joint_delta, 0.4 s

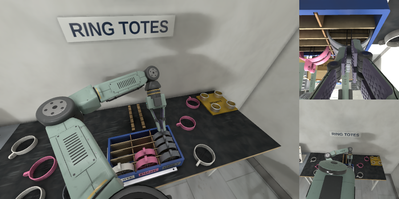R joints -38 99 86 105 40 103 -74, 536 -141 115, -67 -6 -74, 4 -100 3, 7. Torso joints 608. Base. Head -13 40. Camera 239 -19 547, 75 -17 -64, -22 -97 0

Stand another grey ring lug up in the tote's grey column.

R500500500501500500500519 B500500500
